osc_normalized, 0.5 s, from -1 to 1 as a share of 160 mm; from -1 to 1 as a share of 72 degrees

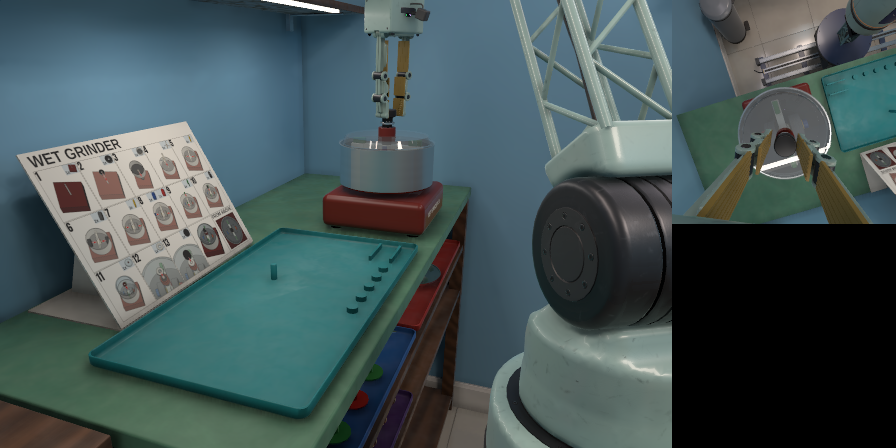R 470 -705 284, 1 0 -100, 42 91 1, 48. Base. Camera 119 536 408, 35 -88 -31, -93 -37 0

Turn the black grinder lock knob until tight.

[-0.031, 0.083, 0.001, 0.000, 0.000, 0.000, 0.46, 0.000, 0.000, 0.000]
